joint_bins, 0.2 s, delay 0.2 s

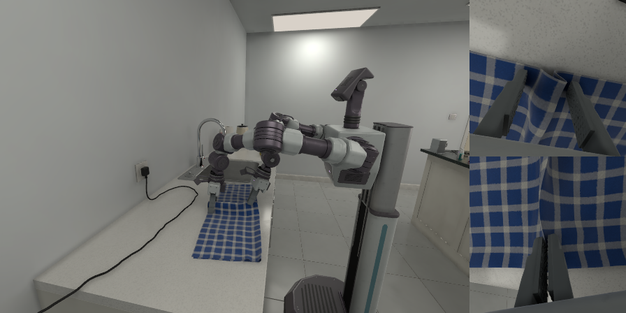R joints 107 -22 -101 81 -71 -4 -5, 480 215 949, 35 15 -92, 33 -95 -3, 5. L joints 106 24 -121 71 -67 15 -33, 642 232 919, 13 3 -99, 14 -99 -1, 53. Torso joints 692. Camera 367 1038 1387, 20 -94 -26, -98 -21 1

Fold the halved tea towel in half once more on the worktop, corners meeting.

128 128 128 128 128 128 128 17 127 127 128 126 129 128 127 67 128
